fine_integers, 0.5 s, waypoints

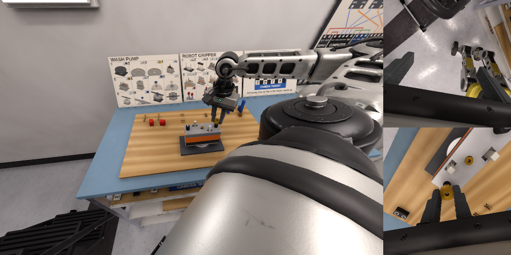R 258 -431 162, 0 0 -100, 99 17 0, 22. L 288 365 388, 0 0 -100, 0 -100 0, 110. Base. Head -51 45. Camera 92 -63 503, 45 -55 -70, -77 -63 0
25843,-43087,16182,20203,24044,-26,2187,28811,36457,38780,31411,17,14,11000,0,0,0,-8848,7810

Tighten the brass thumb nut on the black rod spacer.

25857,-43047,16216,30106,8975,-42,1182,28805,36472,38770,31413,21,12,11000,-1,2,-7,-8776,7792
